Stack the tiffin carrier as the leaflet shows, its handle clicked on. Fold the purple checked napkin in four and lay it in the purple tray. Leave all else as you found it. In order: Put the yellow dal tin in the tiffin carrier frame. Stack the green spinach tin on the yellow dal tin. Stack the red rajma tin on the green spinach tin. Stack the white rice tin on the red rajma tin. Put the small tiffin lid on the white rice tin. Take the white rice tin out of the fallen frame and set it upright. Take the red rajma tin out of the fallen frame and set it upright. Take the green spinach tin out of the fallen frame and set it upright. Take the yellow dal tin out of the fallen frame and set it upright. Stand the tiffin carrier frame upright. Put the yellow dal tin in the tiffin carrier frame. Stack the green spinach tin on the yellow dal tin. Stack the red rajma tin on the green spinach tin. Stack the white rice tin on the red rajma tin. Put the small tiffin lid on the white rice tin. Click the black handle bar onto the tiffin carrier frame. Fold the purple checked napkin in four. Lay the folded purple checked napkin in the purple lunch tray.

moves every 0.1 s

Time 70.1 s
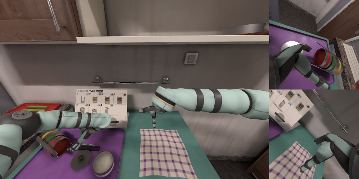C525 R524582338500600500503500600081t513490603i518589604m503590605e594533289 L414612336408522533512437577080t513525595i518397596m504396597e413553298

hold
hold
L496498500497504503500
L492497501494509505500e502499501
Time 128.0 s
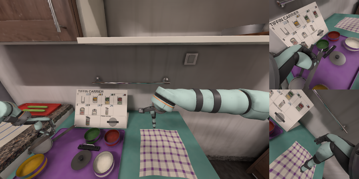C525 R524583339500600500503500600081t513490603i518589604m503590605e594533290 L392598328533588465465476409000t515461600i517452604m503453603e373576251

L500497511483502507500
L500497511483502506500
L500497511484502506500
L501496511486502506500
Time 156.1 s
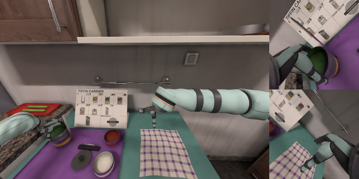C525 R524583338500600500503500600081t513490603i518589604m503590605e594533289 L382616345499600501502501400080t512513601i518405600m503405601e372575247

L499504511
L501507502
L501507498500500501500
L501504498t501482504i499517505
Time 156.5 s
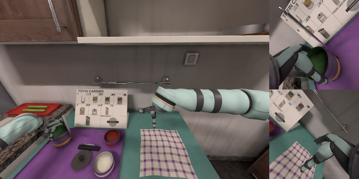C525 R524583338500600500503500600081t513490603i518589604m503590605e594533289 L381620348498600501502501400080t512513601i518405600m504405601e374578250

L501500499
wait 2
Lt498486504i499512504m500504501
Lt500495501i500504501m500501500
L501498499t500500499i500499500m500499500
L501496499t501501499i500499499m500498499
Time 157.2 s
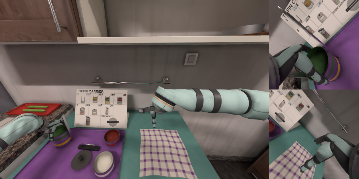C525 R524583339500600500503500600081t513490603i518589604m503590605e594533290 L381620348498600501502501400080t513514601i518404599m503405601e374578251

L501491499t500503499i500499499m500498499
L501483497t498503499i500498498m500498498
L502473491t499505498i500495497m500496497
L504469482t500504498m500497499
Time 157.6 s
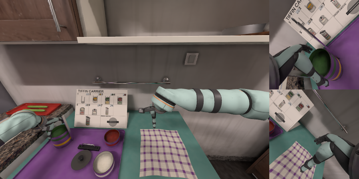C525 R524583338500600500503500600081t513490603i518589604m503590605e594533289 L382613346498600501502501400080t512518599i518401597m503402599e372574249

L506477467t500506497i500496498m500495498
L508489454e487471459
L514494450t500504497m500497498e491474460
Re499499501 L523496453e495482465
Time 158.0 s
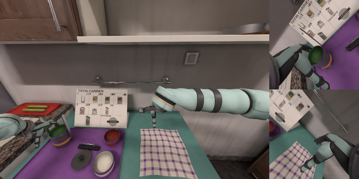C525 R524582338500600500503500600081t513490603i518589604m503590605e594533290 L386607329498600501502501400080t512524596i518397596m503397597e367561234

L535498467e498488482
L545502483
L549504499e502490523
L549505509
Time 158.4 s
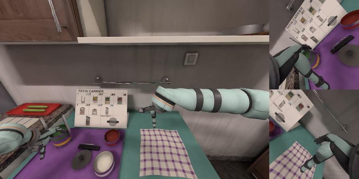C525 R524582339500600500503500600081t513490603i518589604m503590605e594533290 L403608321497600501502501400080t512525595i518397596m503396597e367556234

L548506514500501499500e508534540
L548506517500502499500
L548507520500503499500
L548508521500503499500
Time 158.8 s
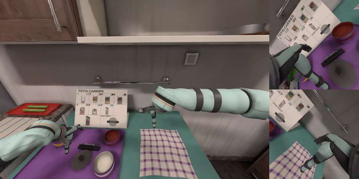C525 R524582338500600500503500600081t513490603i518589604m503590605e594533289 L424612329498600500500500400080t512525595i518397596m503396597e373572252

L547508522500503499500
L546508522
L546508522501502499500
L545508522501503499500
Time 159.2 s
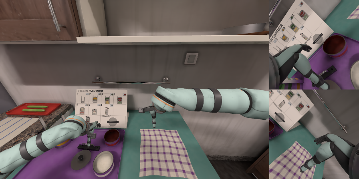C525 R524583338500600500503500600081t513490603i518589604m503590605e594533289 L445616340499600500496500400080t512525595i518397596m503396597e386584270

L542508520
L538507518500501499500
L528505513500501499500
L516503508501501500500
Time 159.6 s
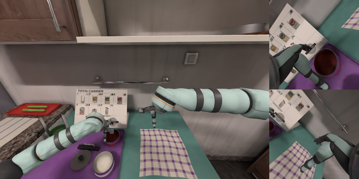C525 R524583338500600500503500600081t513490603i518589604m503590605e593533289 L461620348500600499494499400080t512525595i518397596m503396597e400589281

L507501503
hold
L499498499
hold
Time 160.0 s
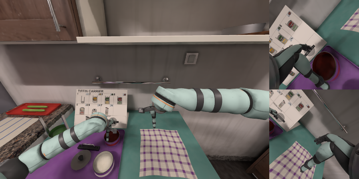C525 R524582338500600500503500600081t513490603i518589604m503590605e594533289 L463620349500600500493500400080t512525595i518397596m503396597e402590282

hold
hold
hold
L499499499
hold
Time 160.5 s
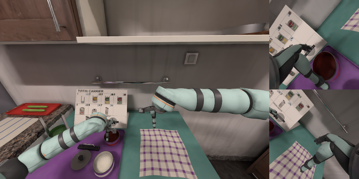C525 R524582338500600500503500600081t513490603i518589604m503590605e594533289 L462621349500600500493500400080t512525595i518397596m503396597e401590282

hold
hold
L500504499
L500511498t500498501i499502501m500502501
L500517498t500495503i499503502
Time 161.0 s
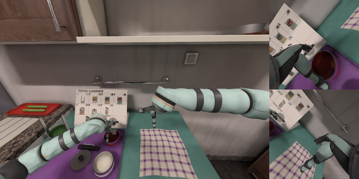C525 R524582338500600500503500600081t513490603i518589604m503590605e594533289 L462623349500600500493500400080t512525595i518397596m503397597e401591281

L500520499t500498501i500501501
L500517499t500498501i500501500
L500512499t501490504i500506502m500504501
L500506499t500499501i500500501m500500501
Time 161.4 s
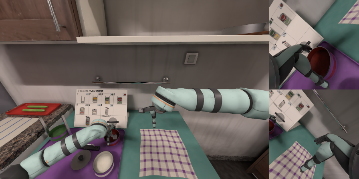C525 R524582338500600500503500600081t513490603i518589604m503590605e594533289 L462631349500600500493500400080t513520597i518401597m503399598e402595279

Lt500494503i500504503m500502501
L501499499t501487505i500509504m500505502
Lt501482506i500514505m500508503
Lt501479505i500515504m500508502
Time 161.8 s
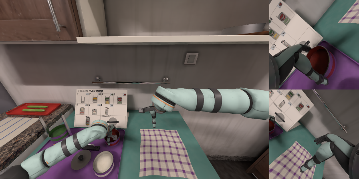C525 R524582338500600500503500600081t513490603i518589604m503590605e594533289 L462632349500600500493500400080t512514601i518404599m503404600e402595280

hold
Lt501480505i499516505m500506502
Lt501481504
hold
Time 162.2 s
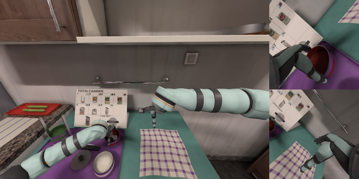C525 R524582338500600500503500600081t513490603i518589604m503590605e594533289 L462632349500600500493500400080t513513601i518405600m503406601e402595280

hold
L500492499
L498484498
L491472496500500499500
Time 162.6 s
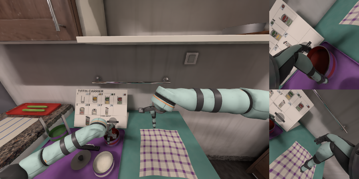C525 R524583338500600500503500600081t513490603i518589604m503590605e594533289 L461628349500600500493500400080t513513601i518405600m503406601e401594280

L482464493
L468470488500499500500
L456479484
L452485482500499500500
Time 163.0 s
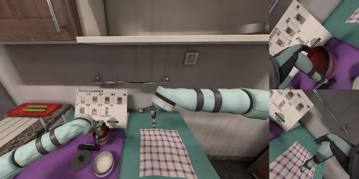C525 R524582338500600500503500600081t513490603i518589604m503590605e594533289 L446617343500600500494500400080t513512602i518404600m503406601e390586274

L451486482t499481504i499516505m501505501
L451487482499498500500
L452487482
L451486482500499501500
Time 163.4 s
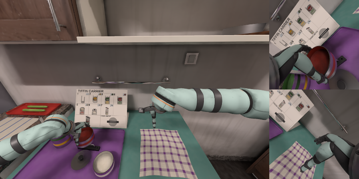C525 R524582338500600500503500600081t513490603i518589604m503590605e594533289 L424612336501600500496500400080t513513602i518405600m504406601e376576258

L451486482500499501500e479472461
L452487482500498500500
L452487482500498500500
Re500501501 L452486483500498501500e493460467
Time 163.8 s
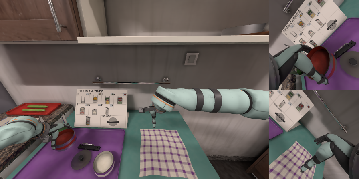C525 R524583338500600500503500600081t513490603i518589604m503590605e594533289 L403607328501600500498500400080t512513601i518405600m504406601e369560240

L453486487e498467474
L458488499500498500500e500485489
L464491512500497500500e501499505
L477494516e501507513
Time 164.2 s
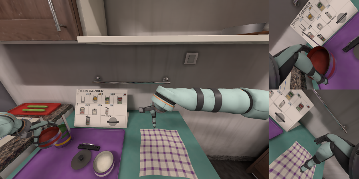C525 R524582338500600500503500600081t513490603i518589604m503590605e594533290 L385603330501600500501500400080t512513601i518405600m504406601e368551234

L491496514
L499497507500499501500
hold
hold
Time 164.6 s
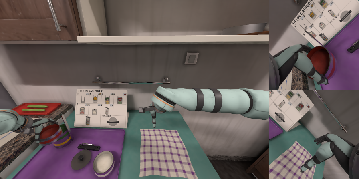C525 R524582338500600500503500600081t513490603i518589604m503590605e594533289 L384603333500600500502500400080t512513601i518405600m504406601e368554237

hold
hold
L501497499
L500497502t501481504i498516504
L499497508
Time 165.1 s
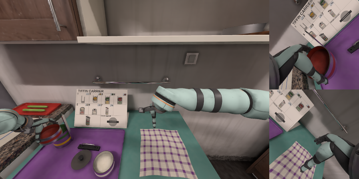C525 R524582338500600500503500600081t513490603i518589604m503590605e594533289 L383603334500600500502500400080t512514601i518405600m504406601e368555238

L497497516
L496497523501500500500
L496499524
L496500523501500500500
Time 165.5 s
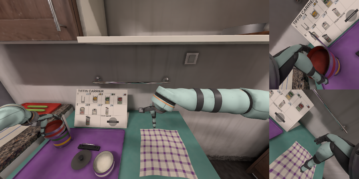C525 R524582338500600500503500600081t513490603i518589604m503590605e594533289 L381604343501600500502500400080t513514601i518405600m504406602e370563246

L498502516
L500506506
L501507500
L501505498
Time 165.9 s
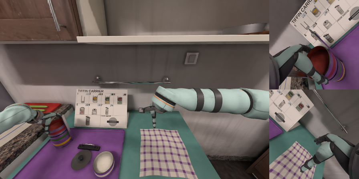C525 R524582338500600500503500600081t513490603i518589604m503590605e594533289 L380607348501600501502501400080t513514601i518405600m504406602e372568251

L501502498
L501500499
hold
hold
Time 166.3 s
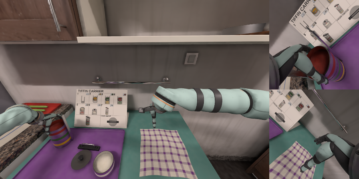C525 R524582338500600500503500600081t513490603i518589604m503590605e594533289 L380608348501600501502501400080t513514601i518405600m504406601e372569251

Lt499485504i499512504m500503501
Lt500495501i500504501m500501500
L501498499t500501500i500499500m500499500
L501496499t500501499i500499499m500499499
L501491499t500502499i500499499m500498499
L501484498t499502499i500499499m500497498
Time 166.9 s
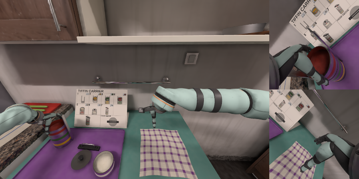C525 R524582338500600500503500600081t513490603i518589604m503590605e594533289 L380607348501600501502501400080t513516600i518403599m503405601e372568251

L502474492t500505497i500495496m500495496
L503469484500500500500t500505497i500496498m500497499
L505479470t499506496i500495497m500495498
L508492457t500505497
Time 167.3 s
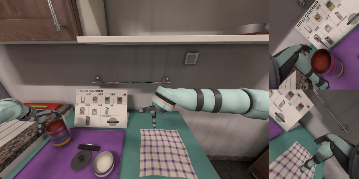C525 R524582338500600500503500600081t513490603i518589604m503590605e594533289 L381597341501600501502501400080t512521597i518399596m503400598e369558244

L513498456i500499500e496464463
L518501460499501499500m500498499e496495469
L523504465499502499500
L531507469499503500500
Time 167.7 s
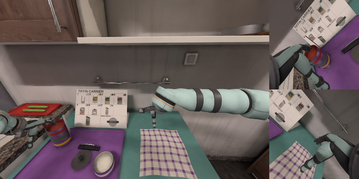C525 R524583339500600500503500600081t513490603i518589604m503590605e594533290 L389598324501600501501501400080t512524595i518397596m503397597e367553230

L540510476499504500500
L545512485500506500500
L547512491500507500500
L546513494499506499500e506475524
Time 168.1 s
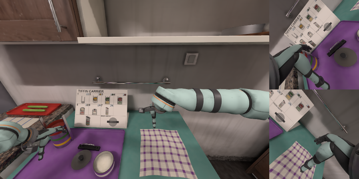C525 R524583339500600500503500600081t513490603i518589604m503590605e594533290 L408604318500600501492501400080t512525595i518397596m503397597e368550231

L544513494499505499500e503507526
L545512494500506500500
L548513495500507499500
L548513495500506499500
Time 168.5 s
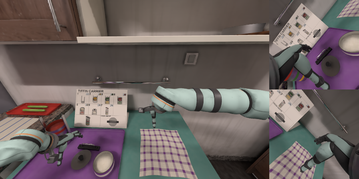C525 R524582338500600500503500600081t513490603i518589604m503590605e594533290 L428610315500600500484500401080t512525595i518397596m503397597e369561242

L548512495500506500500
L549512495500507500500
L547512495500506500500
L543512496500505500500
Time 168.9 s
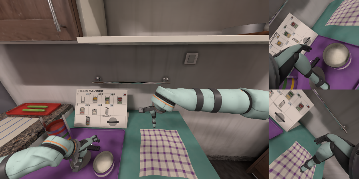C525 R524582338500600500503500600081t513490603i518589604m503590605e594533289 L449617314500600500475500403080t512525595i518397596m503397597e377579258

L535510496501505500500
L524506496
L513502497500502499500
L505500499
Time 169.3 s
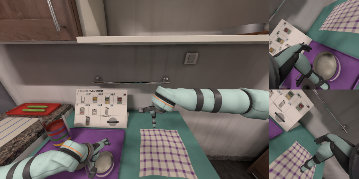C525 R524582338500600500503500600081t513490603i518589604m503590605e594533289 L460620313500600500470500405080t512525595i518397596m503397597e384587265

L501499499500500500500
hold
hold
L500505499
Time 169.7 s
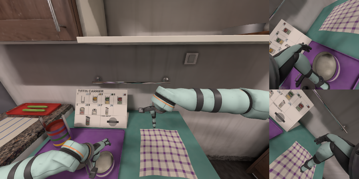C525 R524582338500600500503500600081t513490603i518589604m503590605e594533289 L461621313500600500470500405080t512525595i518397596m503397597e384587265

L500512499t501498501i500502501m500502501
L500517499t501495503i500505503
L500519499t500498501i500503502m500502502
L500518499t500497501i500502501m500501500
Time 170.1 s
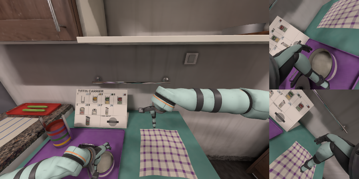C525 R524582338500600500503500600081t513490603i518589604m503590605e594533289 L461629313500600500470500405080t513522597i518401598m503398598e385592262

L501513499t500490504i500507502m500504501
L501506499t500499500i500501500m500501500
Lt500494503i500505503m500503502
L500499499t501487505i499509504m500505502
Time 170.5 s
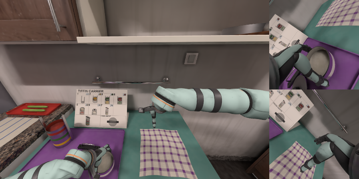C525 R524582338500600500503500600081t513490603i518589604m503590605e594533289 L461632313500600500470500405080t513517599i518404600m503401599e385594261

Lt501481506i499514504m500507502
Lt501481505i499514504m500506501
Lt501479505i500516505m500507502
hold
Li499517505
Lt500480504
hold
L501498499
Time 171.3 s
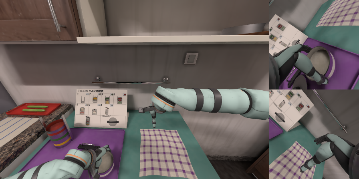C525 R524582338500600500503500600081t513490603i518589604m503590605e594533290 L461632313500600500470500405080t513514601i518406601m503406601e385594261

L500493499
L498486500
L486478503500499500500
L473472505500497500500e482474491
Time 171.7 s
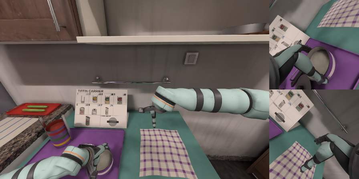C525 R524582338500600500503500600081t513490603i518589604m503590605e594533289 L458627314500600500470500405080t513513601i518405600m503406601e382590261

L463471506500496500500
L458473508500496500500
L456475508500496501500
L456475508500496501500
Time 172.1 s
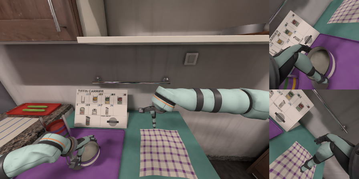C525 R524582338500600500503500600081t513490603i518589604m503590605e594533289 L440615317500600500476500403080t513513602i518405600m503406601e373573252

L457475509500496500500
L456475509500495500500
L456475508500495501500
L456474508500496501500t499482503i499518505m501507502e500459482
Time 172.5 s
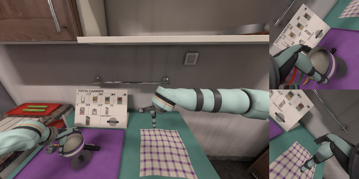C525 R524583338500600500503500600081t513490603i518589604m503590605e594533289 L420605321500600499482499402080t513513602i518405600m503406601e369553241

L455474507500496500500
L457475507500496500500e517433490
L458474508501495501500e521441496
L457474509501494501500e513469496
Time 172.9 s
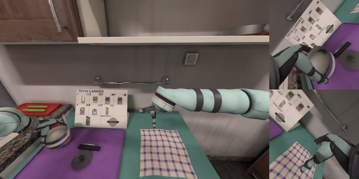C525 R524583339500600500503500600081t513490603i518589604m503590605e594533290 L400595326500600499489499401080t513513602i518405600m503406601e375528236

L458480511501493501500e500500499
L463489514500493501500e489526503
L477498512500493500500e483545506
L490504509500494500500e484549506
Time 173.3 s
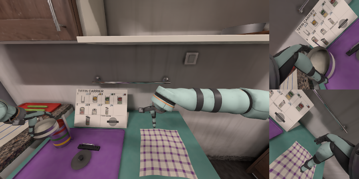C525 R524582338500600500503500600081t513490603i518589604m503590605e594533289 L385590332501600500499500400080t513513602i518405600m503405601e372535236

L497503503e491532505
Lt499483503i499519505
hold
hold
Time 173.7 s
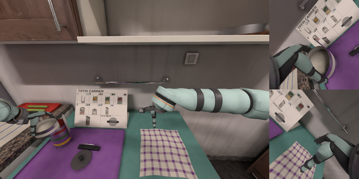C525 R524582338500600500503500600081t513490603i518589604m503590605e594533289 L384592333500600500502500400080t513513602i518405600m504406601e370542237

hold
hold
hold
L501497497
